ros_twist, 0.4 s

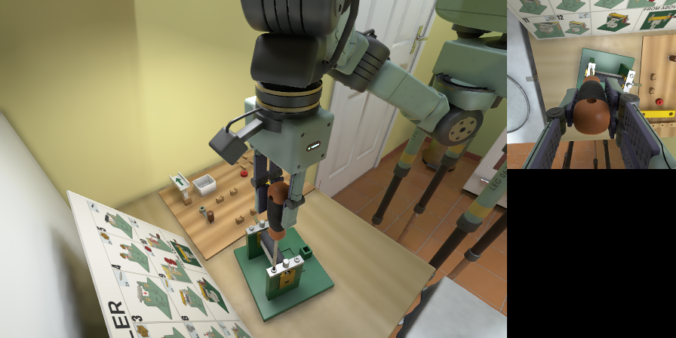R 796 204 283, 0 0 -100, 30 -95 0, 31. Base. Camera 895 415 532, -22 -75 -62, -96 29 -1

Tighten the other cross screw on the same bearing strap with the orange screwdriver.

twist: {linear: {x: 0.001, y: 0.001, z: 0.000}, angular: {x: -0.01, y: 0.01, z: -1.33}}
gripper: {position: 0.000}
cmd_vel: {linear: {x: 0.000, y: 0.000}, angular: {z: 0.000}}
